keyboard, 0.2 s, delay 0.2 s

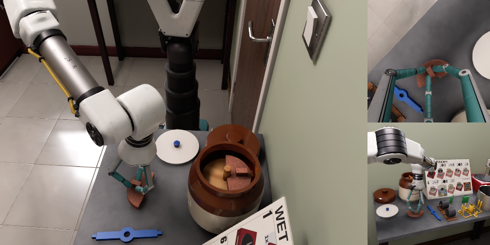R -138 662 422, -18 98 6, 96 16 21, 16, tips 0 -13 199, 14 8 200, -11 6 199. Camera 703, -1 72 70, 100 2 0

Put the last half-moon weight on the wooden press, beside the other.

> s1 x15 thumb 0 2 -1 index 0 1 0 middle 0 -3 -1
